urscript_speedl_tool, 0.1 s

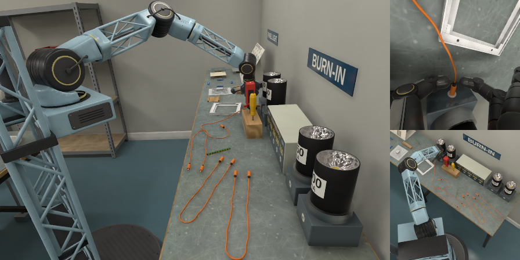R 280 509 1331, 16 93 34, -2 -34 94, 17, tips 0 -21 158, 30 124 157, 0 19 160, -30 124 158. Base. Camera 547, -4 43 90, 100 8 0

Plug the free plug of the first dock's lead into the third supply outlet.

speedl(in_tool([0.003, 0.010, -0.022, 0.00, 0.00, 0.00]), a=5)
rq_move(226)
set_thumb([0.000, 0.000, 0.000])
set_index([0.000, 0.000, 0.000])
set_middle([0.000, 0.000, 0.000])
set_ring([0.000, 0.000, 0.000])
set_base([0.000, 0.000, 0.00])
